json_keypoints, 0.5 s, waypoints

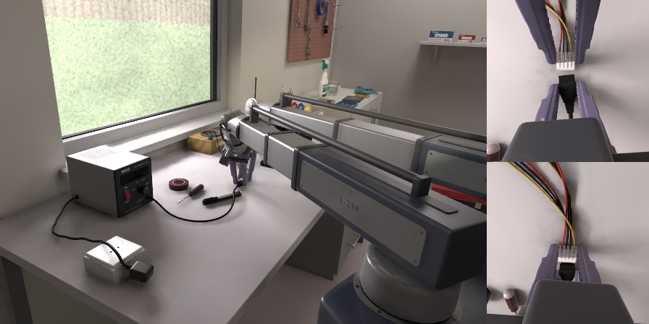R 795 131 18, -23 22 -95, -70 -71 0, 23. L 759 162 22, 28 -23 -93, -64 -77 0, 22. Camera -264 565 494, 87 -35 -35, -36 -93 3
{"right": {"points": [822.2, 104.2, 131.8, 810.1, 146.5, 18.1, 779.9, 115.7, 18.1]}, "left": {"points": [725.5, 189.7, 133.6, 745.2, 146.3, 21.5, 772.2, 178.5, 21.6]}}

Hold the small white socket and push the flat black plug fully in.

{"right": {"points": [822.1, 104.3, 132.1, 802.1, 138.4, 18.3, 787.8, 123.9, 18.3]}, "left": {"points": [731.8, 183.7, 132.7, 758.4, 149.9, 20.3, 771.1, 165.3, 20.4]}}
